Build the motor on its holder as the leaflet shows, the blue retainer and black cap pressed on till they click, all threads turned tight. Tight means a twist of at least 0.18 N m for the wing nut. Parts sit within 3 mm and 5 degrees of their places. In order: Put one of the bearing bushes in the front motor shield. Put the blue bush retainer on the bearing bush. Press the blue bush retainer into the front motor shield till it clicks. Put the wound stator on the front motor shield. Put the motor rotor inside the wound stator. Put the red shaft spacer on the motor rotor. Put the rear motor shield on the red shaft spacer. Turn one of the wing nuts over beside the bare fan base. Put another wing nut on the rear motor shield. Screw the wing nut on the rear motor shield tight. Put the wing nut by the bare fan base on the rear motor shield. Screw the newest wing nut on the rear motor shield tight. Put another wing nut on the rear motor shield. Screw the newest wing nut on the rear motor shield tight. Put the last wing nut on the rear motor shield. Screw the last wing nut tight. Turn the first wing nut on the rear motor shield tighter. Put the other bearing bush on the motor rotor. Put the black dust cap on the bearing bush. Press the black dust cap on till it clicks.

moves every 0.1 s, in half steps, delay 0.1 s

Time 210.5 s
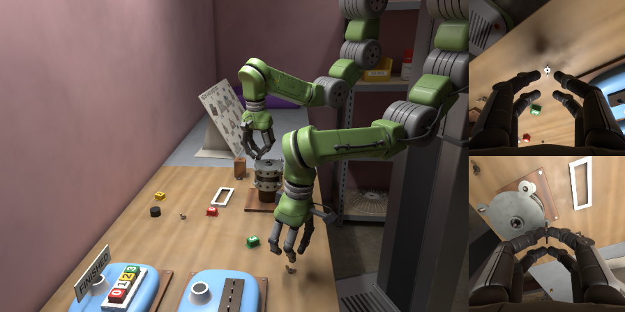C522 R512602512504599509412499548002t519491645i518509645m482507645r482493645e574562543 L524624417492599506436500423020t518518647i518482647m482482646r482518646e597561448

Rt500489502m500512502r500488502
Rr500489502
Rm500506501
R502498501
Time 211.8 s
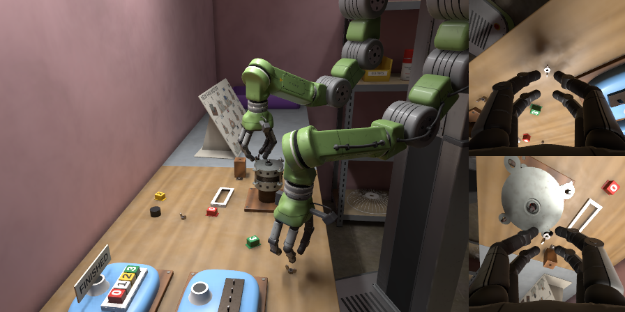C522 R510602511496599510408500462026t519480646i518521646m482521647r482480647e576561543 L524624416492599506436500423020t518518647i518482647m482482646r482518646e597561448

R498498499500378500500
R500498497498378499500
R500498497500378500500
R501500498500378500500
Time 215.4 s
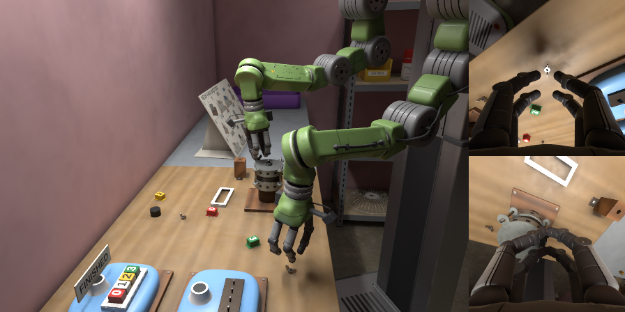C522 R513602511511599502487500599000t519494645i518506646m482504645r482496645e575544545 L523624417492599506436500423020t518518647i518482647m482482646r482518646e597561448

R499496494499618502500m500450445
R498496493500618500500t499538468
R497496495499618502500
R495496496499618502500
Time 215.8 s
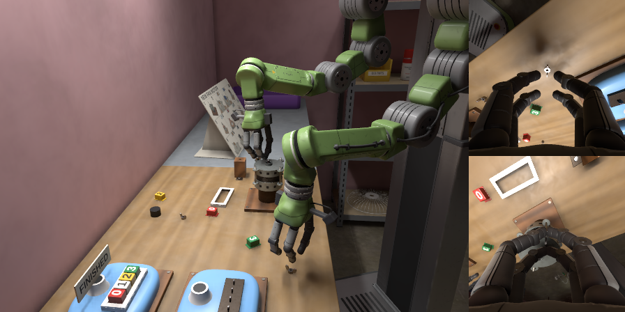C522 R513602509508599494566499576000t519495644i518506646m482504645r482496645e576550546 L524624416492599506436500423020t518518647i518482647m482482646r482518646e597561448

R494496498499618502500
R493496499499618502500
R494496501502618501500
R496496502502618501500
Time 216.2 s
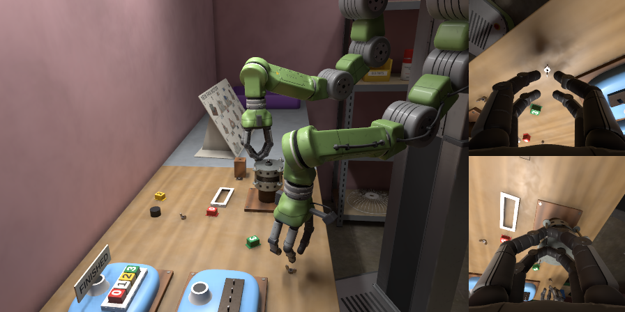C522 R511602508500599489600500501000t518495644i518506646m482504645r482496645e579556548 L523624417492599506436500423020t518518647i518482647m482482646r482518646e597561448

R495496503502620501500
R496496505500620500500
R498496506500618500500
R498496506502618501500
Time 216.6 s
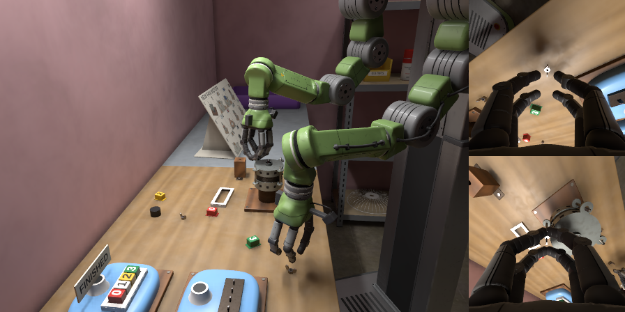C522 R510602509493599492574500432000t518495644i518506646m482504645r482496645e580560548 L523624417492599506436500423020t518518647i518482647m482482646r482518646e597561448

R499496507502618501500
R501496508500618500500
R501496508500618500500
R504496508500618500500
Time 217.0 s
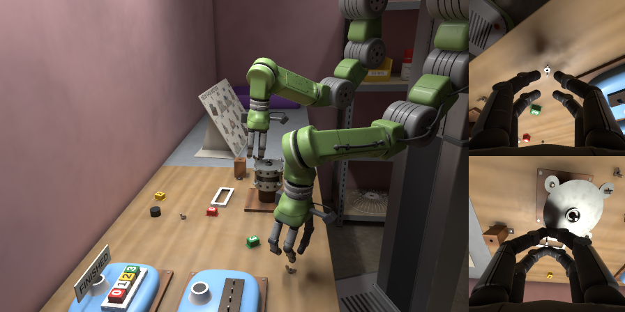C522 R509602510490599501488500401000t518495644i518506646m482504645r482496645e580563546 L524624416492599506436500423020t518518647i518482647m482482646r482518646e597561448

R505496509500618500500
R506496508500618500500
R508496506501618498500
R509496505501618498500
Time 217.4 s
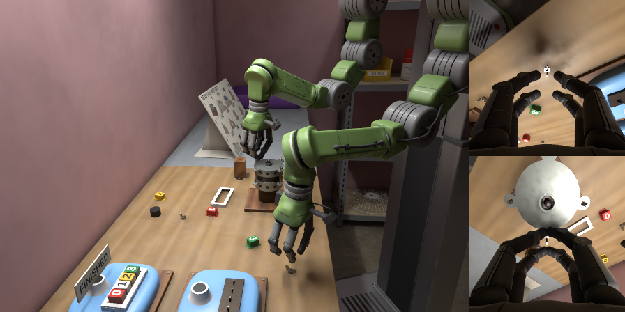C522 R510602512493599508424500435000t518495644i518506646m482504645r482496645e577564544 L523624416492599506436500423020t518518647i518482647m482482646r482518646e597561448

R507496504500618500500
R509496502500610500500t500531478i500455460m500457462r500544462
R506496502500572500500t500512494i500481490m500482490r500518490
Rt500499500i500500501m500500501r500500501
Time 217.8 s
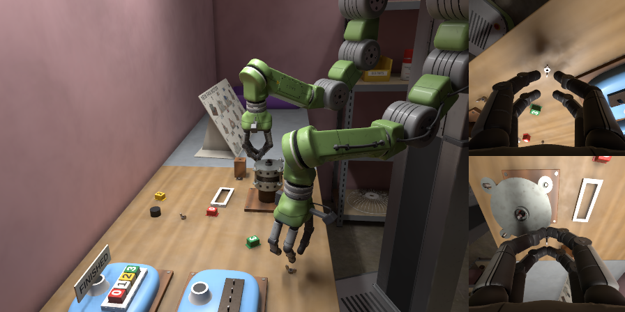C522 R511602512501599510401500513000t518494644i518506646m482504645r482496645e574563543 L523624416492599506436500423020t518518647i518482647m482482646r482518646e597561448

R503496503i500501500m500501500r500499500
Rt500499499i500502499m500501499r500499499
Rt500499499i500502499m500501499r500499499
Rt500495500i500506500m500506500r500494500
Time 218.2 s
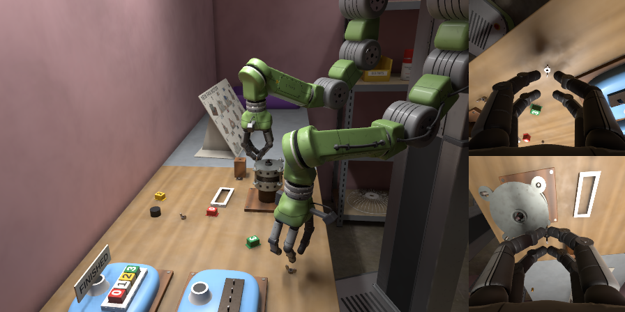C522 R511602512503599510403500525001t518491645i518509646m482507646r482493646e574562543 L524624417492599506436500423020t518518647i518482647m482482646r482518646e597561448

Rt500487501i500514500m500512501r500488501
Rt500489502i500511501m500512501r500488501
hold
hold
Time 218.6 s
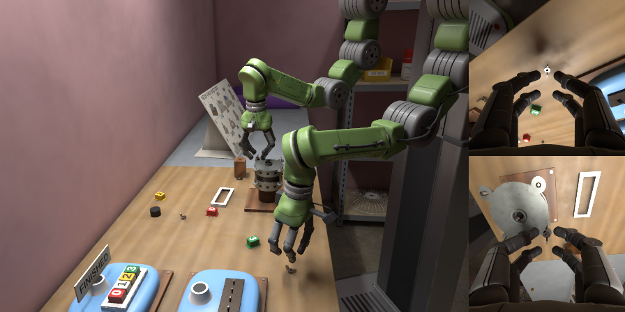C522 R511602512503599510403500525024t518480646i518520646m482518646r482482646e574562543 L524624417492599506436500423020t518518647i518482647m482482646r482518646e597561448

Ri500501500m500502500r500498500
hold
hold
R500476503t500503499i500496499m500497499r500504499 L502522501
R501458506500494500500t500512496i500483494m500484494r500516494 L502544501500498500500
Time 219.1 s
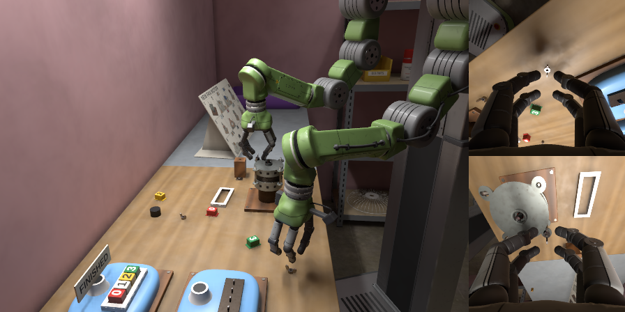C522 R511602512503599510403500525026t518479647i518521647m482521646r482479647e574562543 L523624416492599506436500423020t518518647i518482647m482482646r482518646e597561448

R498462519500470500500t500503499i500495499m500496499r500504499 L502552501
R493482531497446500500t500511496i500485494m500485494r500515494 L500544500502498501500
R488494537497434500500t500495502i500507503m500507503r500493503 L502526501
R487498541497428500500 L502508501
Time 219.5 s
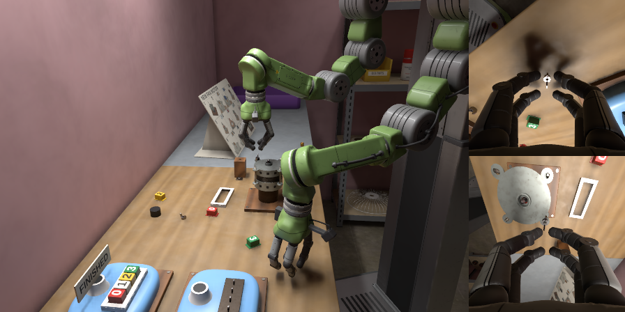C522 R510596515501600510400500505008t518487644i518511644m482511643r482489643e575557544 L523633416492599507437501422020t518518647i518482647m482482646r482518646e596563448

R486498543498426499500i500510504
R486498543498426499500
R487498541500426500500
R487500541500426500500
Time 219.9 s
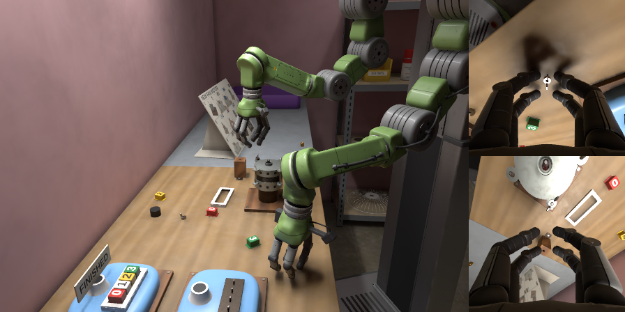C522 R506595525496600507414500448020t518482646i518517647m482518646r482482646e576557548 L523635416492599507437501422020t518518647i518482647m482482646r482518646e596564448

R487500541498426499500
R487500541498428499500
R487498541498428499500
R487498541500426497500
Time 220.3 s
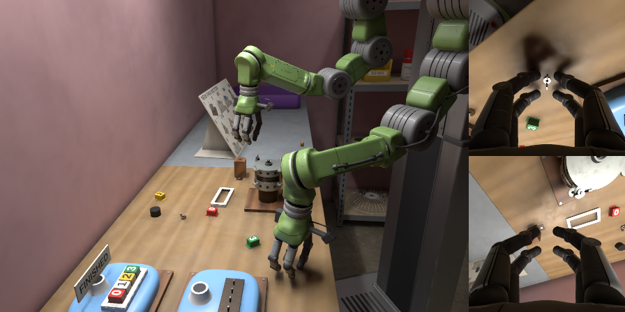C522 R504596532494600504447500415020t518482646i518518647m482518646r482482646e578556551 L523635416492599507437501422020t518518647i518482647m482482646r482518646e596564448

R487498541501426498500
R487498541500426500500
R487498541500426500500
R485498540501426498500
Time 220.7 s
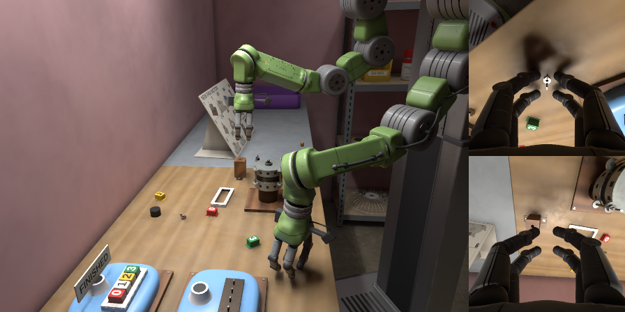C522 R500595541495600500504500400020t518482646i518518647m482518646r482482646e577554554 L523635416492599507437501422020t518518647i518482647m482482646r482518646e596564448

R485498540501426498500
R485498540501426498500
R485498540501426498500
R487500541501426498500
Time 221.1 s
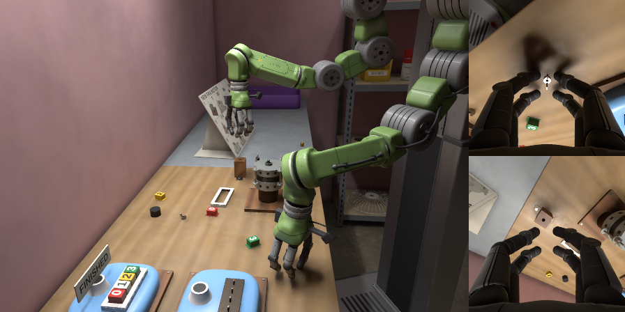C522 R497595549497600498554500416020t518482646i518518647m482518646r482482646e574550556 L523635416492599507437501422020t518518647i518482647m482482646r482518646e596564448

R487500541503426500500
R487498538503426500500
R487498541503426500500
R487498541503426500500
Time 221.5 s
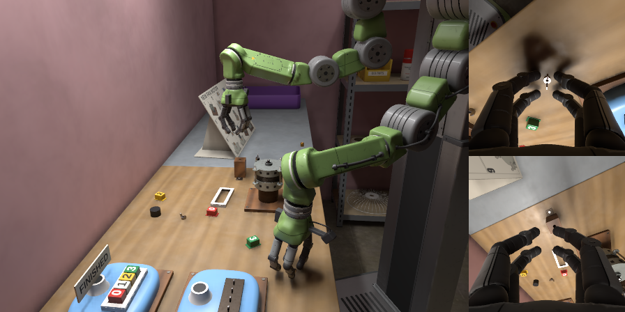C522 R493596558499600498590500456020t518482646i518518647m482518646r482482646e571546558 L523635417492599507437501422020t518518647i518482647m482482646r482518646e596564448

R487498538502426501500
R487498538502426501500
R487498538503430500500
R489498535503436500500
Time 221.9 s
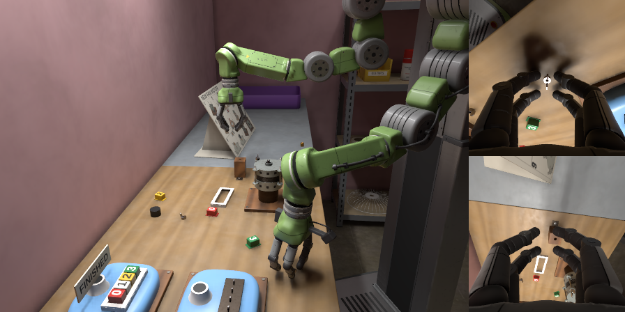C522 R490595566500600499600500507020t518482646i518518647m482518646r482482646e567543560 L523635417492599507437501422020t518518647i518482647m482482646r482518646e596564448

R493498525502450501500
R496498517502466501500
R498498509502484501500
hold
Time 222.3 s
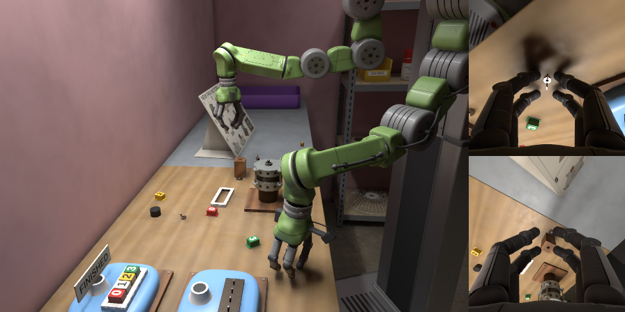C522 R488595571500600500592500538020t518482646i518518647m482518646r482482646e565540562 L523635417492599507437501422020t518518647i518482647m482482646r482518646e596564448

hold
R503498500
Lt500497500i500503500m500502500r500498500
Lt500495500i500505500m500504500r500496500
L502500501499500502500t500495500m500504500
Lt500495500i500505500m500504500r500496500
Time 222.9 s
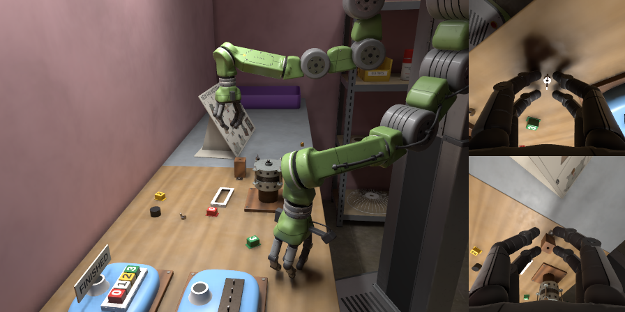C522 R488595571500600500592500539020t518482646i518518647m482518646r482482646e565540562 L523635417492599507437501422015t518515647i518484647m482483646r482517646e596564448

Lt500495500i500505500m500504500r500496500
Re503478500 Lt500495500i500505500m500504500r500496500
Re503478500 Lt500495500i500505500m500505500r500496500
Lt500495500i500505500m500505500r500496500
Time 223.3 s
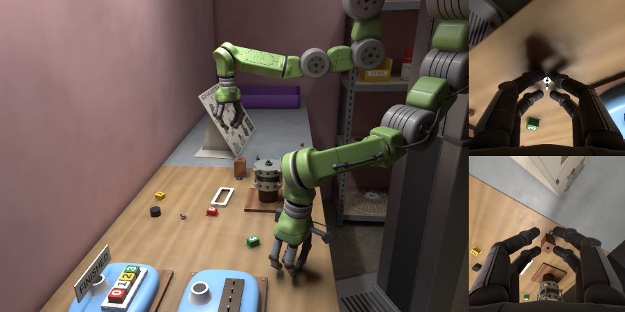C522 R488595571500600500592500539020t518482646i518518647m482518646r482482646e565539562 L523635417491599507437500422003t518509647i518490647m482488646r482512646e597564448

Lt500500499i500501500m500505500r500496500
Lt500501499m500505500r500496500
Lr500496500
Lt500491496i500513494m500511494r500490495
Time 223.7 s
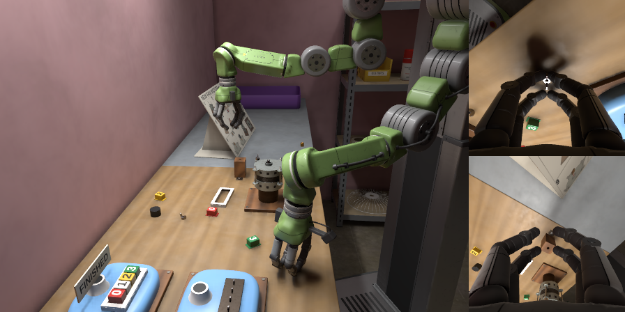C522 R488595571500600500592500539020t518482646i518518647m482518646r482482646e565538562 L523635417491599507437500422001t518508647i518491647m482493647r482508646e597564448

Lt500474484i500537475m500534475r500466476
L502496501t500461470i500551452m500549452r500452453
L502480504500494500500t500459464i500553442m500550443r500449444
L503466513501486498500t500460465m500550445r500450446
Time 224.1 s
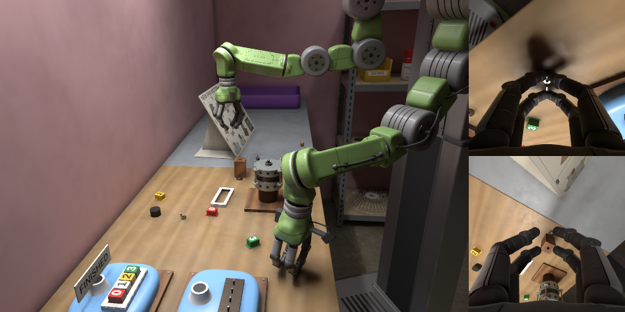C522 R488595571500600500592500539020t518482646i518518647m482518646r482482646e565538562 L523635417491599507437500422000t518506645i518494646m482496645r482505645e597564448

L503464528501468498500t500461466
L506468543501450498500t500462468r500450447
L505470553501438498500
L506470556503434500500
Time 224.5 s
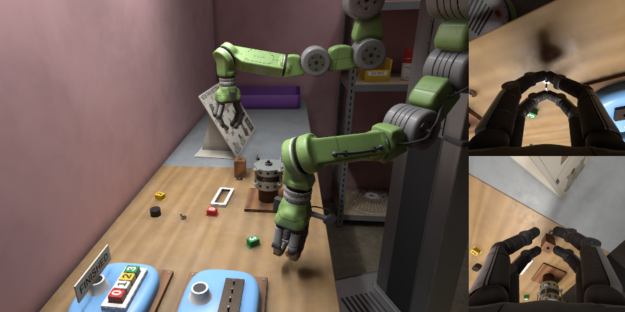C522 R488595571500600500592500539020t518482646i518518647m482518646r482482646e565538562 L524628422491599505456501410000t518504644i518493646m482497644r482505644e600564451

L504472558503434500500
L506472556503434500500
L506470556503434500500
L506470556503434500500
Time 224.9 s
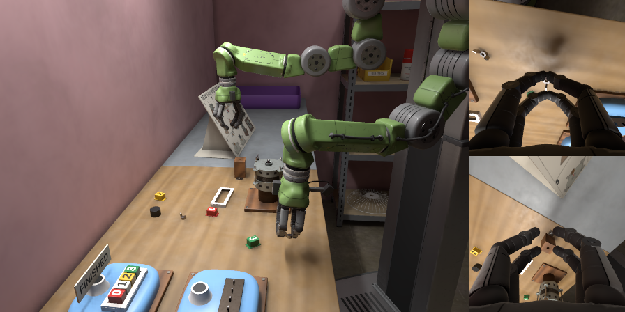C522 R488595571500600500592500539020t518482646i518518647m482518646r482482646e565538562 L524622434489599501502502400000t518504644i518493646m482497644r482505644e605565456

L506472556503434500500
L506472556502434501500
L504470558502434501500
L503470557503434500500
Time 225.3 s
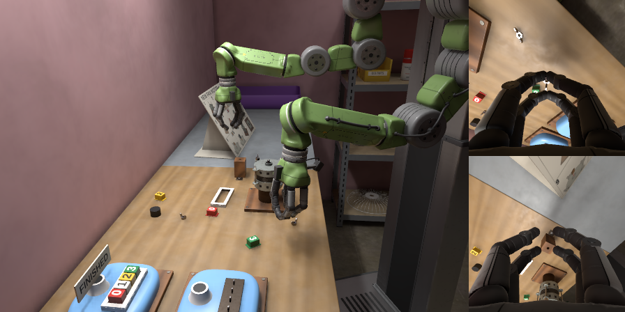C522 R488595571500600500592500539020t518482646i518518647m482518646r482482646e565538562 L525617444489599498542503409000t518504644i518493646m482497644r482505644e607566459

L504470555503434500500
L504470555502434501500
L506470556502434501500
L506470556502432501500
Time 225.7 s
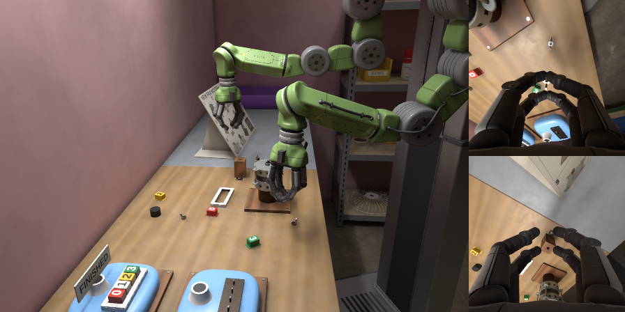C522 R488595571500600500592500539020t518482646i518518647m482518646r482482646e565538562 L526610457491599493583504444000t518504644i518493646m482497644r482505644e607566462

L506470556502432501500
L504472555502434501500
L504472555502436501500
L506470556502434501500
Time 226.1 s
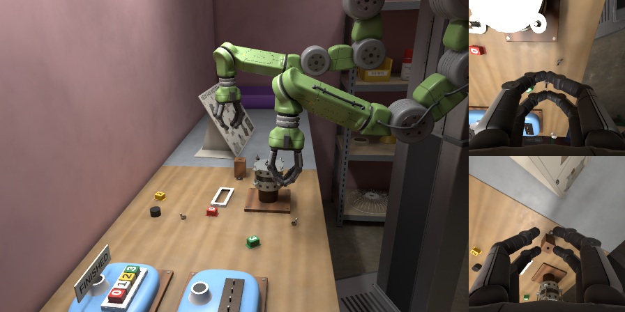C522 R488595571500600500592500539020t518482646i518518647m482518646r482482646e565538562 L526604469494599490599505489000t518504644i518493646m482497644r482505644e603564465

L506470556502434501500
L504470555500434503500i500553441
L505472551500438500500
L504476545500444500500
